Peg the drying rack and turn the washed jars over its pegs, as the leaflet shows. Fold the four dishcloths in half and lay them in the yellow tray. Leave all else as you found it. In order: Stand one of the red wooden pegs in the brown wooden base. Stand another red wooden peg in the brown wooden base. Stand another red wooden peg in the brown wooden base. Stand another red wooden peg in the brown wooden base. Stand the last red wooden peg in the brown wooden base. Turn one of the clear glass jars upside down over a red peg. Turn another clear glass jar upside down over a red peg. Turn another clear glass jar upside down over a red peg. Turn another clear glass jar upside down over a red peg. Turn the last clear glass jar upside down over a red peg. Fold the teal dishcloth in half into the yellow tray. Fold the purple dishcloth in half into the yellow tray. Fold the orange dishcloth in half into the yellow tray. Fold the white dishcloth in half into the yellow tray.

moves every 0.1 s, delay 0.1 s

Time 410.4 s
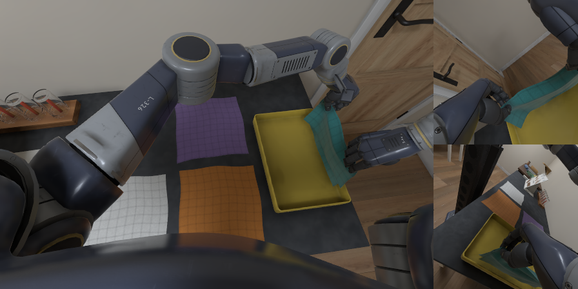C564 R591625293500600499401500487000t516545622i521557626m504554625r487550622l472552609e625564226 L585625342500600500401500487000t517455621i521442625m504440624r488445622l472444609e487562315 E506564

R497514499 L497514498
R495515499e500506503 L495515498
R492514498e500505503 L491514498
R489512498e499507502 L489512498
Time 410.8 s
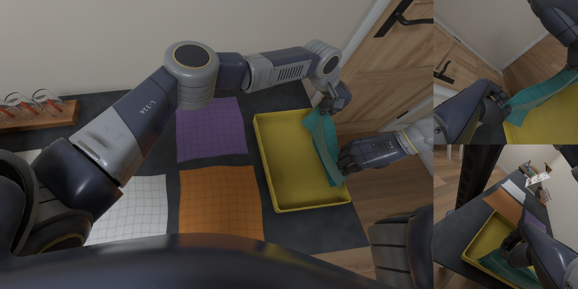C564 R590631293500600499401500487000t516545622i521557626m504554625r487550622l472552609e624567226 L584631342500600500401500487000t517455621i521442625m504440624r488445622l472444609e486565314 E506564

R487511498e499507501 L487511498
R486510497 L485510497
R485509497 L484509497
R485508497 L485508497
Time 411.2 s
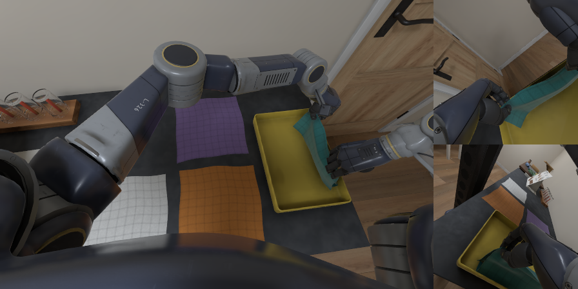C564 R584636292500600499401500487000t516545622i521557626m504554625r487550622l472552609e624569226 L579636341500600500401500487000t517455621i521442625m504440624r488445622l472444609e481568317 E506564

R485508498 L485509497e488500505
R485509497 L485509497
R485509497 L485508497
R485509497 L484509497
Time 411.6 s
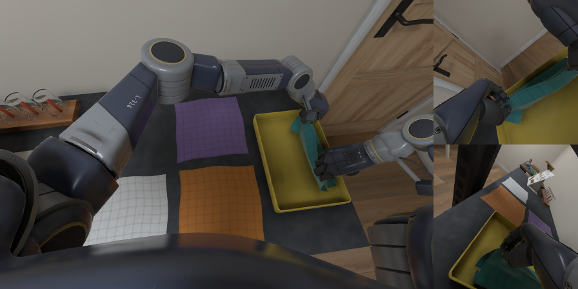C564 R578641291500600499401500487000t516545622i521557626m504554625r487550622l472552609e623573227 L573641340500600500401500487000t517455621i521442625m504440624r488445622l472444609e474568320 E506564

R485509498 L485509497
R486510498e500505504 L486509497
R486510497 L486510498
R486509497 L485510498
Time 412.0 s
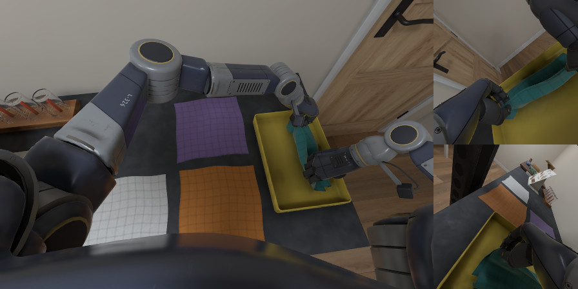C564 R572645290500600499401500487000t516545622i521557626m504554625r487550622l472552609e623575228 L567645339500600500401500487000t517455621i521442625m504440624r488445622l472444609e468570322 E506564

R486509497 L485510497
R486510498 L486509497
R486510498 L486509497e490503501
R485510498 L485510497e492502502
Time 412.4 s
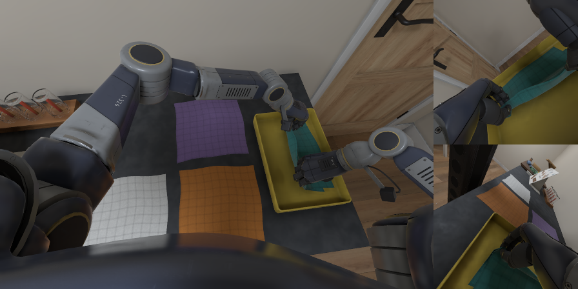C564 R566650290500600499401500487000t516545622i521557626m504554625r487550622l472552609e622579230 L561650338500600500401500487000t517455621i521442625m504440624r488445622l472444609e463572323 E506564

R485510497 L486510497
R486509497 L486510498
R487508497 L487509498
R488508498 L488507498
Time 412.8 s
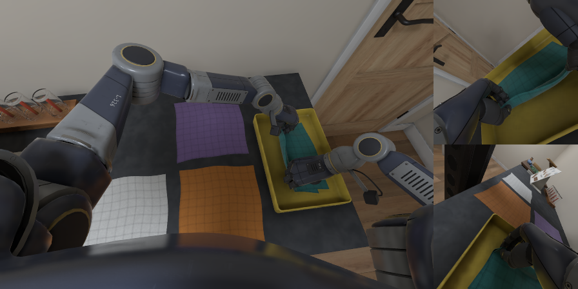C564 R561654289500600499401500487000t516545622i521557626m504554625r487550622l472552609e621582232 L555654338500600500401500487000t517455621i521442625m504440624r488445622l472444609e458573323 E506564

R491506498 L491506498
R494504498 L493504498
R497502499 L496502498
hold
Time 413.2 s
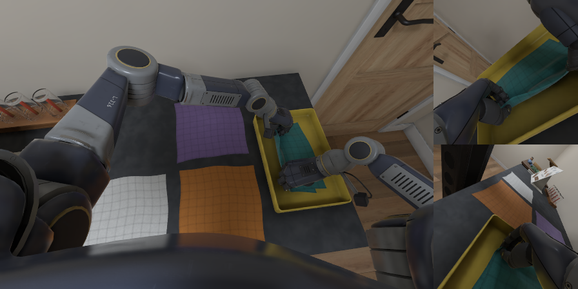C564 R557657288500600499401500487000t516545622i521557626m504555625r487550622l472552609e621584233 L551657337500600500401500487000t517455621i521442625m504440624r488445622l472444609e455575323 E506564

hold
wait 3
R499500499 L497500499
L496500499
hold
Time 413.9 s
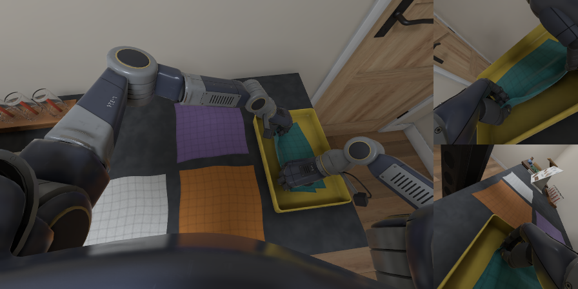C564 R557657288500600499401500487000t516545622i521557626m504555625r487550622l472552609e620585233 L551657337500600500401500487000t517455621i521442625m504440624r488445622l472444609e455575323 E506564

hold
hold
R499495499 L499495499
R499490499e503493502 L499490499
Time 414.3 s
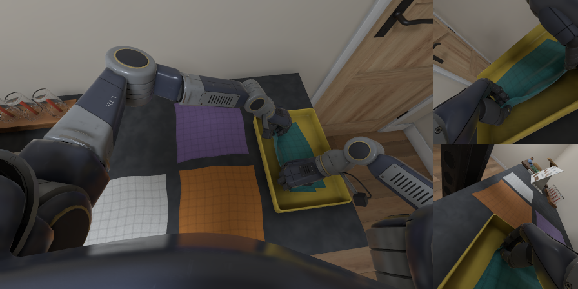C564 R557657288500600499401500487000t516545622i521557626m504555625r487550622l472552609e620585233 L551657337500600500401500487000t517455621i521442625m504440624r488445622l472444609e454575323 E506564

R499486499 L499485500
R498482500 L499481499e498487503
R498478499 L499478499e499483504
R498476499 L498476499e496486503
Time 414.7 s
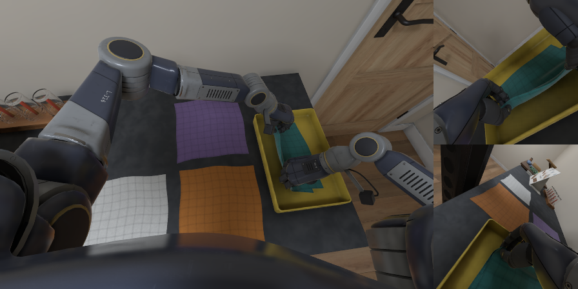C564 R557651288500600499401500487000t516545622i521557626m504555625r487550622l472552609e622581233 L551651337500600500401500487000t517455621i521442625m504440624r488445622l472444609e453571324 E506564

R498475499 L498475498e494488502
R497475499 L497475499e494486502
R496476499 L496476499e494486502
R495476499 L495475498e494485502
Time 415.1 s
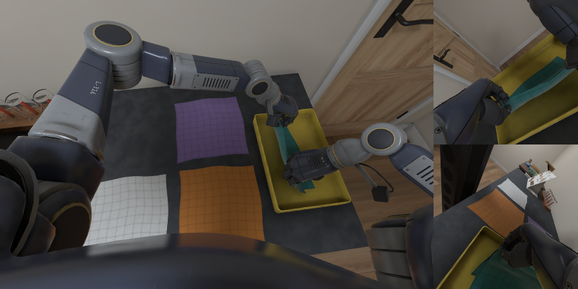C564 R556639288500600499401500487000t516545622i521557626m504555625r487550622l472552609e623577233 L550640337500600500401500487000t517455621i521442625m504440624r488445622l472444609e451564326 E506564

R494476499 L494475498
R493476498 L493476498
R493478498 L493478499
R493481499 L493481499
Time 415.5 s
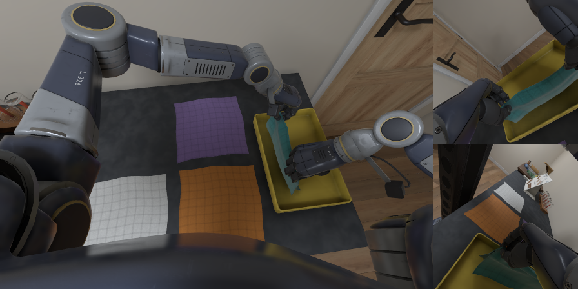C564 R554628288500600499401500487000t516545622i521557626m504555625r487550622l472552609e625572234 L547629337500600500401500487000t517455621i521442625m504440624r488445622l472444609e447557326 E506564

R494485499 L495485498
R496490499e502494503 L496490498
R497495499e502495502 L498494499
hold
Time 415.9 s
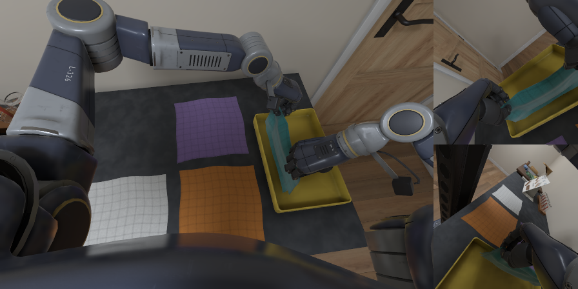C564 R552623288500600499401500487000t516545622i521557626m504555625r487550622l472552609e625570235 L546623337500600500401500487000t517455621i521442625m504440624r488445622l472444609e445554326 E506564

L499499499
hold
hold
hold
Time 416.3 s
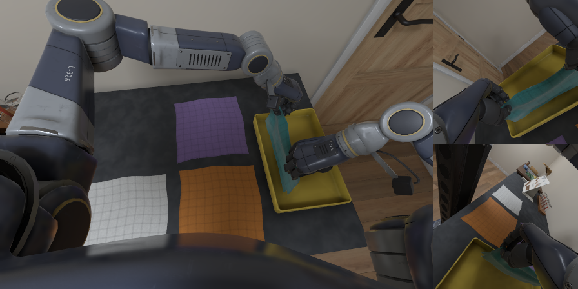C564 R552623288500600499401500487000t516545622i521557626m504555625r487550622l472552609e625569236 L546623337500600500401500487000t517455621i521442625m504440624r488445622l472444609e444554326 E506564

hold
hold
hold
hold
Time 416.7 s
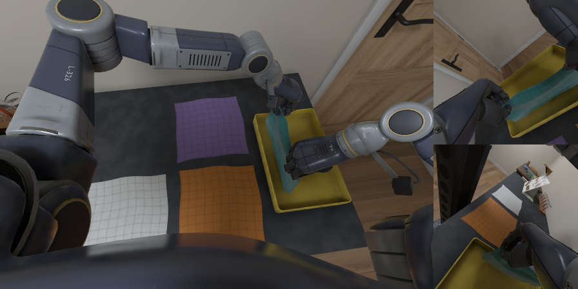C564 R552623288500600499401500487000t516545622i521557626m504555625r487550622l472552609e625569236 L546623337500600500401500487000t517455621i521442625m504440624r488445622l472444609e444554326 E506564

hold
hold
hold
hold
hold
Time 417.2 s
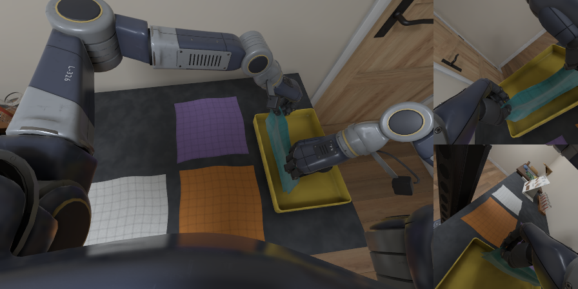C564 R552623288500600499401500487000t516545622i521557626m504555625r487550622l472552609e625569236 L546623337500600500401500487000t517455621i521442625m504440624r488445622l472444609e444554326 E506564

hold
R500502499 L500502499
R501505499 L501505499
R504508499 L503508500e507502501
R506509500 L506509500e509502501
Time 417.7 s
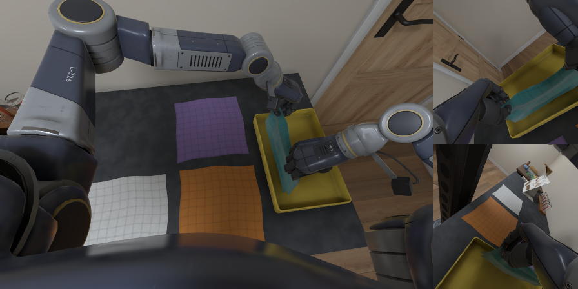C564 R552624288500600499401500487000t516545622i521557626m504555625r487550622l472552609e625570235 L546624337500600500401500487000t517455621i521442625m504440624r488445622l472444609e445555326 E506564

R509510501 L509510500e511507499
R511510501 L511510500
R512510500 L511509501
R512509500 L511509501
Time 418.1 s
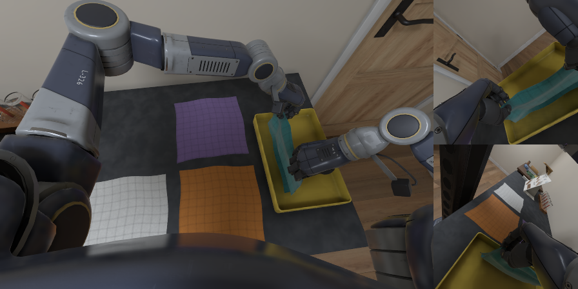C564 R556628288500600499401500487000t516545622i521557626m504555625r487550622l472552609e625572233 L550628337500600500401500487000t517455621i521442625m504440624r488445622l472444609e450557326 E506564

R511508500 L511508501
R509507500 L510507500
R507505500 L507505500
R505503500 L504503500
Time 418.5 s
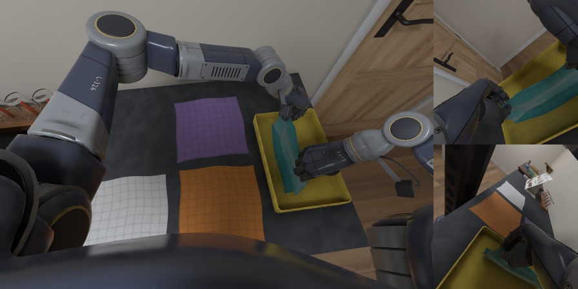C564 R562633289500600499401500487000t516545622i521557626m504555625r487550622l472552609e624573230 L556633338500600500401500487000t517455621i521442625m504440624r488445622l472444609e455561326 E506564

R502502500 L502501499
hold
hold
hold
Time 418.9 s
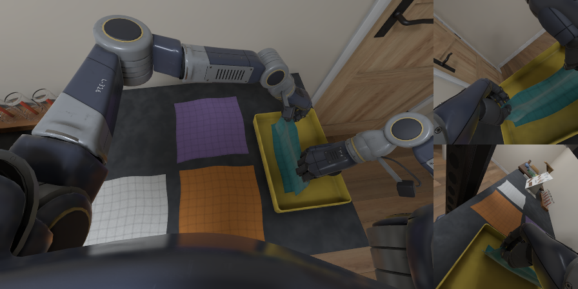C564 R563634289500600499401500487000t516545622i521557626m504555625r487550622l472552609e624574229 L557634338500600500401500487000t517455621i521442625m504440624r488445622l472444609e457562325 E506564

hold
R497499499 L498499499
R495499498501501500500 L496499499500501500500
R492499498 L494499499500502500500
R490499498500502500500e501498504 L494499498500502500500
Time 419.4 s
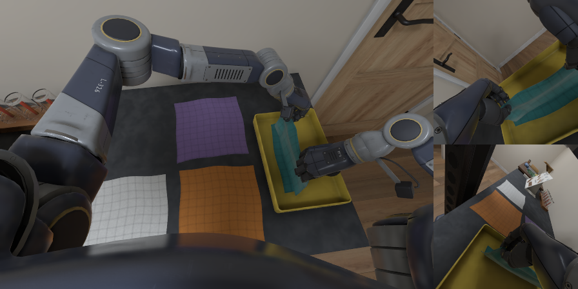C564 R562634289500600500401500488000t516545622i521557626m504555625r487550622l472552609e624574229 L556634338500600500401500488000t517455621i521442625m504440624r488445622l472444609e456562325 E506564

R488498498500503500500 L493499498500502500500
R488498498500503500500 L492499498500502500500
R488499498500502500500 L492500498500503500500
R489499498500502500500 L493500498
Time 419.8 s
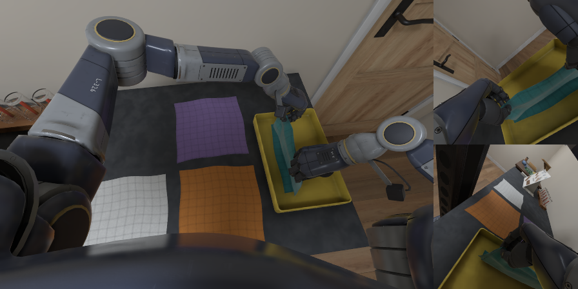C564 R558633288500600500400500491000t516545622i521557626m504555625r487550622l472552609e624573230 L554634338500600500400500491000t517455621i521442625m504440624r488445622l472444609e454562326 E506564

R492499498500502500500 L494499498500502500500
R494499498 L496499498
R496499499
hold
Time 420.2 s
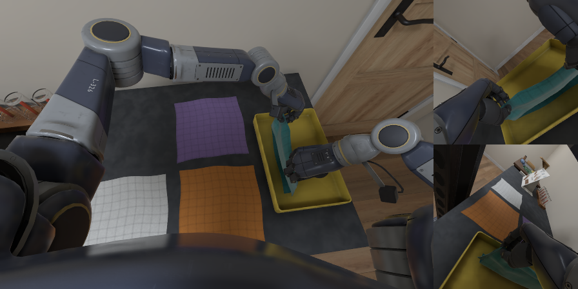C564 R555633288500600499400500493000t516545622i521557626m504555625r487550622l472552609e624574231 L552634337499600500400499494000t517455621i521442625m504440624r488445622l472444609e452563326 E506564

hold
hold
hold
R499500499
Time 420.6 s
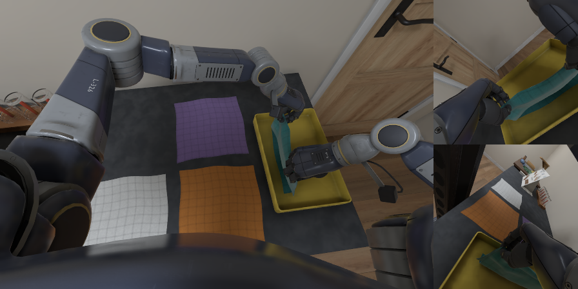C564 R554633288500600499400500493000t516545622i521557626m504555625r487550622l472552609e624574231 L552634337499600500400499494000t517455621i521442625m504440624r488445622l472444609e451563326 E506564

hold
hold
hold
hold
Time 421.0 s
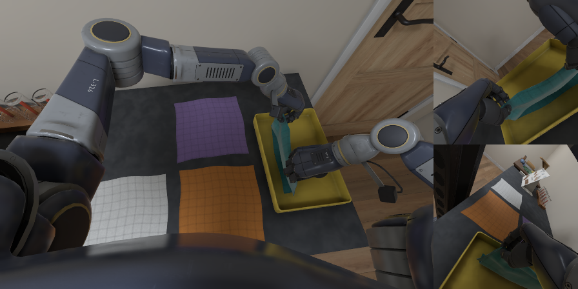C564 R554633288500600500400500493000t516545622i521557626m504555625r487550622l472552609e624574231 L552634337499600500400499494000t517455621i521442625m504440624r488445622l472444609e452563326 E506564

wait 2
R498498499 L498498499
R498497499 L498497499e499497500
R498497499500501500500 L498496499e498496500
R497496499 L497495499500501500500e498498500
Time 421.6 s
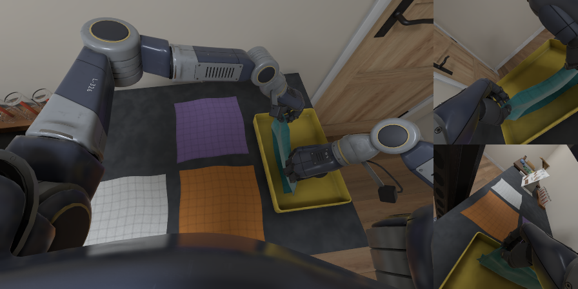C564 R554633288500600499400500494000t516545622i521557626m504555625r487550622l472552609e624574231 L552634337499600500400499494000t517455621i521442625m504440624r488445622l472444609e451563326 E506564

R496495499 L497494499e497499500
R496495499 L498494499e498498500
R497496499 L498496499e498498500
R498497499 L498496499e498499500
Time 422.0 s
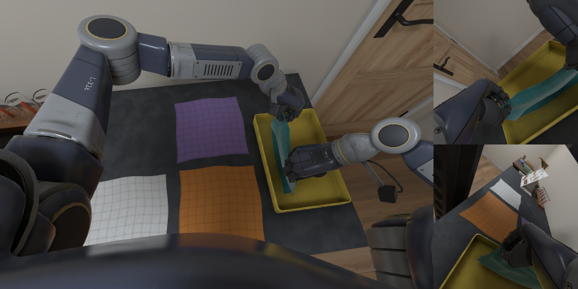C564 R553632288500600499400500494000t516545622i521557626m504555625r487550622l472552609e624574232 L551632337499600500400499495000t517455621i521442625m504440624r488445622l472444609e451562326 E506564

Le499499500
hold
hold
hold
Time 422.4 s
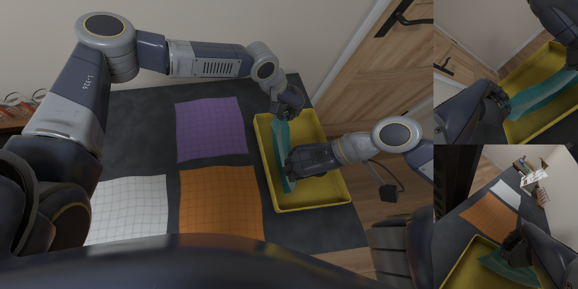C564 R553631288500600499400500494000t516545622i521557626m504555625r487550622l472552609e624573232 L551631337499600500400499494000t517455621i521442625m504440624r488445622l472444609e450561326 E506564

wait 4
R497500499500501500500 L498500499500501500500
R494500498 L496500498
R491501498501502500500 L494500498500502500500
R489502498 L492500498
R488503498500502500500 L492502498500502499500
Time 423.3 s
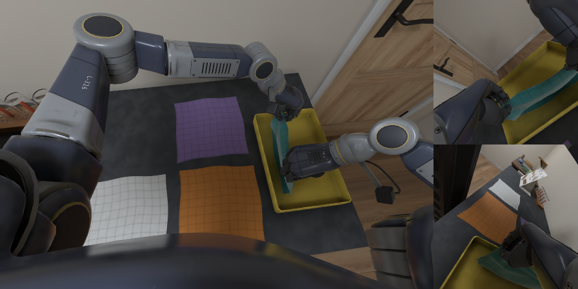C564 R551631288499600500400499496000t516545622i521557626m504555625r487550622l472552609e624574232 L549631337499600500400499496000t517455621i521442625m504440624r488445622l472444609e449561326 E506564

R488504498500503500500 L492503498500503499500
R490506498 L493504498
R493507498500501500500 L495505498500501500500
R495506498 L497505499
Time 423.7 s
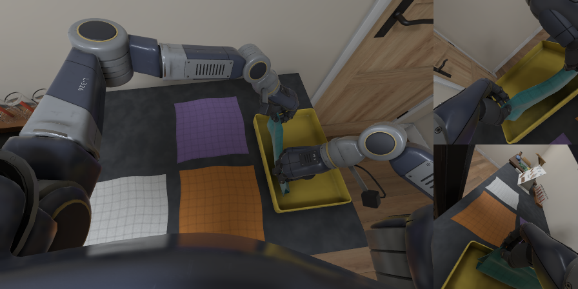C564 R547633287499600500400499500000t516545622i521557626m504555625r487550622l472552609e624576234 L547633336500600500400500500000t517455621i521442625m504440624r488445622l472444609e446563326 E506564

R497504499 L498504499
L498502499
R499500499
hold
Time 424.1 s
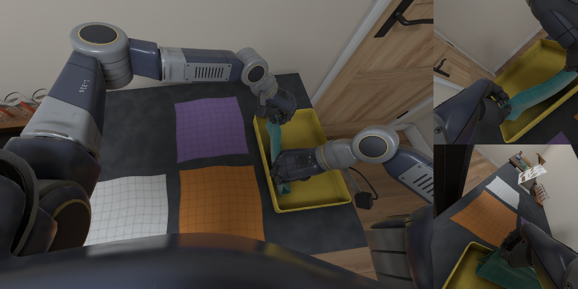C564 R545635287499600500400499500000t516545622i521557626m504555625r487550622l472552609e623577234 L546635336500600500400500500000t517455621i521442625m504440624r488445622l472444609e446565326 E506564

hold
hold
hold
hold
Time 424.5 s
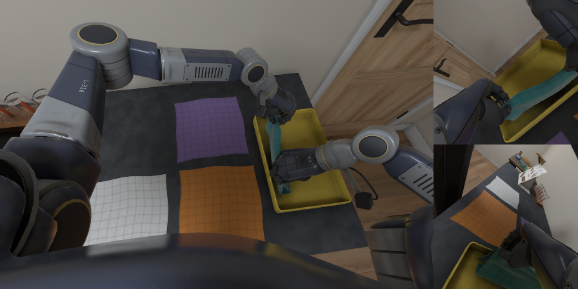C564 R545635287499600500400499500000t516545622i521557626m504555625r487550622l472552609e623578234 L546635336500600500400500500000t517455621i521442625m504440624r488445622l472444609e446565326 E506564

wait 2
R501501499 L500501500
R503503500 L502503500501500500500
R505506500e500498500 L504505499
R507507500500499499500 L506507499500499500500
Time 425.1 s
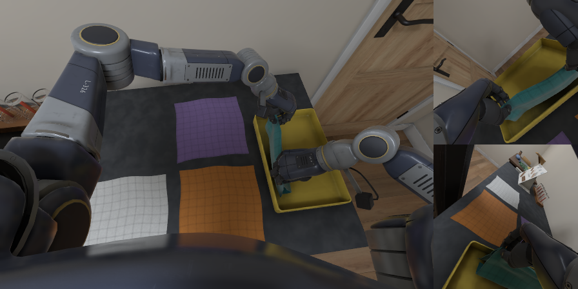C564 R546636287499600500400499500000t516545622i521557626m504555625r487550622l472552609e623578234 L546635337500600500400500500000t517455621i521442625m504440624r488445622l472444609e446565326 E506564

R509508500 L507508500
R509509500500499500500 L507508500500499500500e510503499
R509509500 L509508500e513502499
R510508500 L510508501
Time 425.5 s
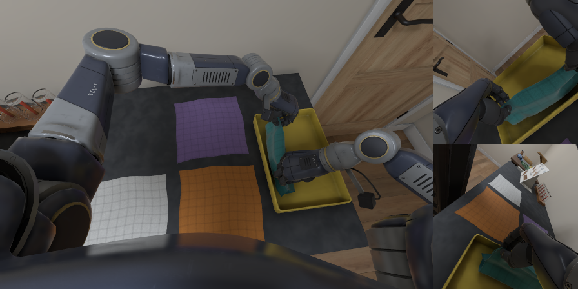C564 R550640287500600500400500499000t516545622i521557626m504555625r487550622l472552609e623577232 L550639337500600500400500499000t517455621i521442625m504440624r488445622l472444609e450567325 E506564

R510508500 L510508501
R510508501 L510507500
R510508501 L510507500
R509507500 L509508501
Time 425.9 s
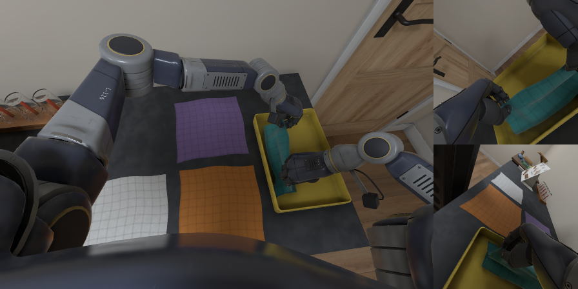C564 R555644288500600500400500498000t516545622i521557626m504555625r487550622l472552609e622578230 L555643337499600500400499498000t517455621i521442625m504440624r488445622l472444609e456570324 E506564

R509507500 L509508500
R510508501 L510507500
R510508501 L510507500
R510508500 L510508500
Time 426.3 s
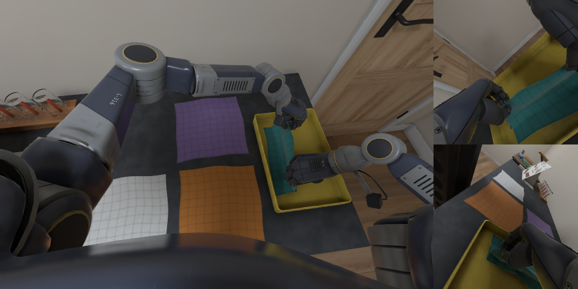C564 R560648289500600500400500498000t516545622i521557626m504555625r487550622l472552609e622579228 L559647338499600500400499498000t517455621i521442625m504440624r488445622l472444609e461573323 E506564

R510508500 L510508501
R509508500 L509508501
R509507500 L508507500
R508506501 L508505500
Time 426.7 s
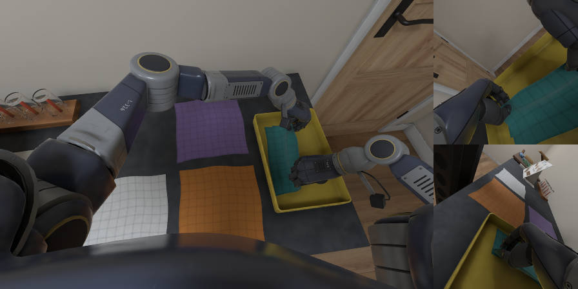C564 R564652289500600500400500498000t516545622i521557626m504555625r487550622l472552609e621580226 L564651339499600500400499498000t517455621i521442625m504440624r488445622l472444609e467576320 E506564

R506504501 L506504500
R503503500 L503503499
L501501499
hold
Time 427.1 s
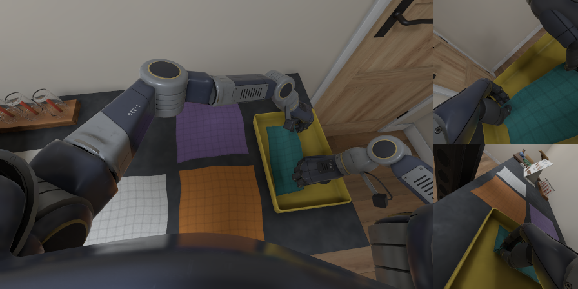C564 R568654290500600500400500498000t516545622i521557626m504555625r487550622l472552609e621581226 L567653339499600500400499499000t517455621i521442625m504440624r488445622l472444609e471578319 E506564

R499499499
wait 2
R501499499 L500499500
R504499500 L502499500
R506499500500499500500 L503499499500499500500
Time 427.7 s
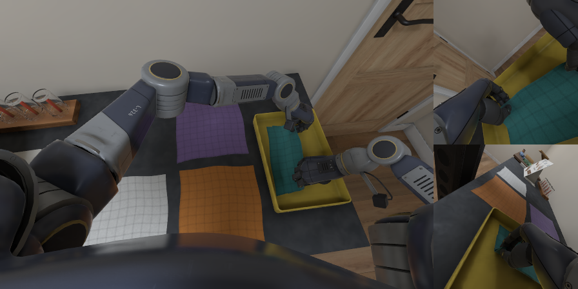C564 R568654290500600500400500498000t516545622i521557626m504555625r487550622l472552609e621581226 L568653339500600500400500498000t517455621i521442625m504440624r488445622l472444609e471578318 E506564

R508499500500498500500 L504499499500498500500
R510499501500497500500e502497504 L505499500501497500500
R510499501500497500500e503495504 L506499500501497500500
R509499500500498499500 L506499500500497500500
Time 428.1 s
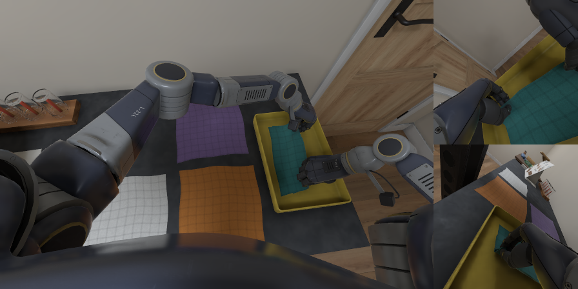C564 R572654290499600500400499496000t516545622i521557626m504555625r487550622l472552609e621580226 L570653340499600500400499496000t517455621i521442625m504440624r488445622l472444609e474578318 E506564

R508499500500498499500 L505499500
R507499500500498500500 L503499500500499499500
R505500500 L502499499500499499500
hold
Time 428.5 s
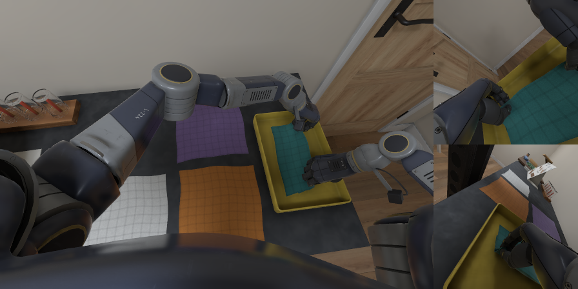C564 R576654291500600500400500493000t516545622i521557626m504555625r487550622l472552609e622579227 L572653340499600500400499493000t517455621i521442625m504440624r488445622l472444609e476578316 E506564

hold
hold
R496496499500499500500 L496496499e498494503
R493492498 L492493499500499500500e493491506
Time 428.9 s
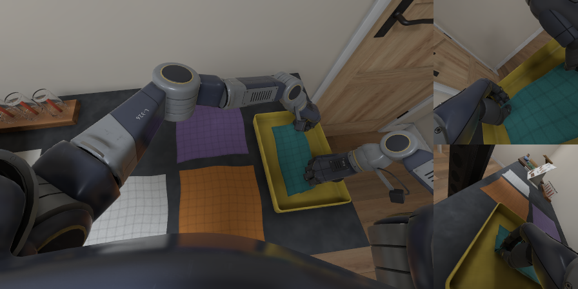C564 R576654291500600499400500492000t516545622i521557626m504555625r487550622l472552609e622579227 L573653340500600500400500492000t517455621i521442625m504440624r488445622l472444609e477578316 E506564

R490489498 L488489498
R487486498 L485486497
R485483497500499500500 L483484497500499500500
R484482497 L482483497
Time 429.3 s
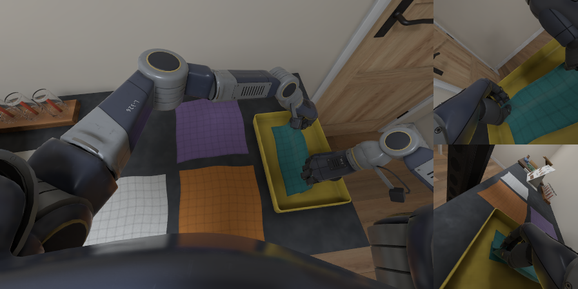C564 R572648290500600499400500491000t516545622i521557626m504555625r487550622l472552609e622577227 L568648339500600500400500491000t517455621i521442625m504440624r488445622l472444609e471574320 E506564

R483482497500499500500 L482482497500499500500
R483482497e503492505 L482482497
R483482497500499500500e504491506 L481482496500499500500
R484481497 L481482496
